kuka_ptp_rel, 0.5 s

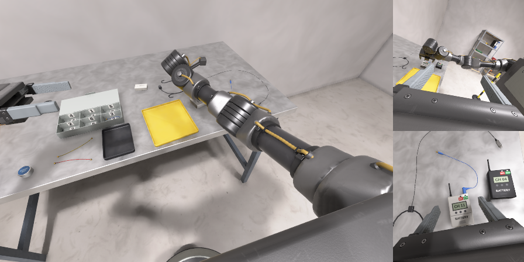R joints 65 -1 -44 43 14 -102 -101, 746 -230 928, 20 -55 -81, -94 -34 0, 89. L joints 52 50 -27 106 -53 37 -98, 517 184 1168, 5 -100 -7, -97 -7 23, 110. Torso joints 723. Camera 124 -21 1416, 62 -19 -76, -29 -96 0

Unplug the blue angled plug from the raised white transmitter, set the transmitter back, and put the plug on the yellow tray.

R: PTP_REL {A1 -0.70, A2 -1.24, A3 1.31, A4 -7.79, A5 -1.39, A6 7.42, A7 2.08}
L: PTP_REL {A1 -0.05, A2 0.04, A3 0.04, A4 0.04, A5 0.02, A6 0.03, A7 0.01}
